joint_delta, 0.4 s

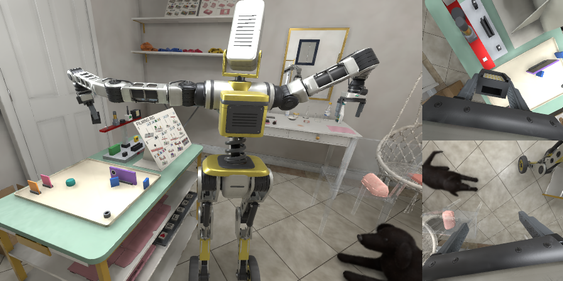R joints 29 129 -54 84 -54 78 143, 192 -649 338, 0 0 -100, 0 100 0, 110. L joints 103 95 -86 41 -92 106 -114, 215 725 282, 10 -19 -98, -88 -47 0, 58. Torso joints 445. Base. Camera -798 163 560, 93 -6 -37, -5 -100 4

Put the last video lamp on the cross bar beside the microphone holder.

R501500499500500500500500 L468404520442462548145490 B500500500
